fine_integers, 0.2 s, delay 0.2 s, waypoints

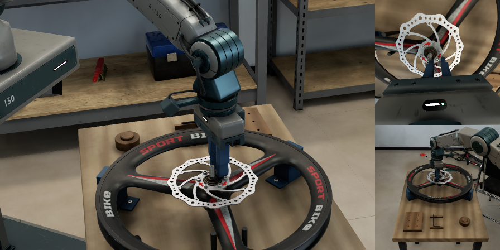R 723 -151 108, -1 1 -100, -75 66 2, 16. Camera 1099 -1018 745, -39 77 -50, 90 42 -5
72260,-15117,10787,12927,-28595,-264,1646

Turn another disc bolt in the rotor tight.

72256,-15126,10987,13281,-28452,-229,1224
